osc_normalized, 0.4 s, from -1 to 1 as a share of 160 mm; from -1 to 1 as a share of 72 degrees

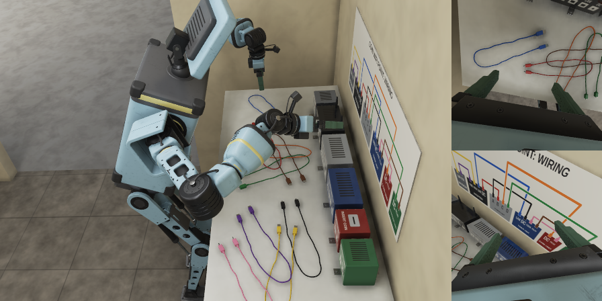R 577 -227 1198, 85 37 -38, 52 -68 51, 110. L 374 354 1018, 8 0 -100, 0 -100 0, 110. Base. Camera 391 -1309 2042, -10 75 -65, 99 5 -9

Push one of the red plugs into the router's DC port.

[-0.334, -0.336, -0.558, 0.095, 0.372, -0.250, -1.00, 0.000, 0.000, 0.000, 0.000, 0.000, 0.000, -1.00, 0.000, 0.000, 0.000]
